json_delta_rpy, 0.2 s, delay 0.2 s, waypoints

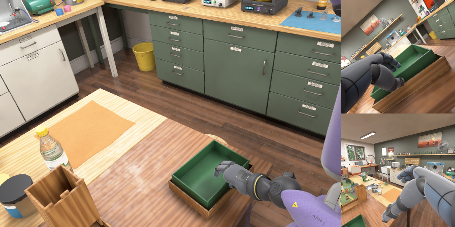R 475 -64 524, 2 76 -65, 90 27 35, 83, tips 17 -11 104, 26 92 107, 7 92 107. L 358 333 56, 38 -9 -92, -92 9 -39, 35, tips 17 -33 105, 26 -83 109, 7 -83 109. Camera 124 791 711, 55 -57 -61, -77 -63 -10

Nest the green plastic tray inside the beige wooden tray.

{"right": {"position": {"x": -0.7, "y": 0.7, "z": -0.3}, "rotation": {"roll": 0.0, "pitch": 0.0, "yaw": -0.1}}, "left": {"position": {"x": 0.5, "y": 0.4, "z": -0.5}, "grip": 0.60, "thumb": {"thumb_x": -0.1, "thumb_y": 0.7, "thumb_z": 0.2}, "index": {"index_x": 0.0, "index_y": -14.0, "index_z": -4.0}, "middle": {"middle_x": 0.0, "middle_y": -14.0, "middle_z": -4.0}}}
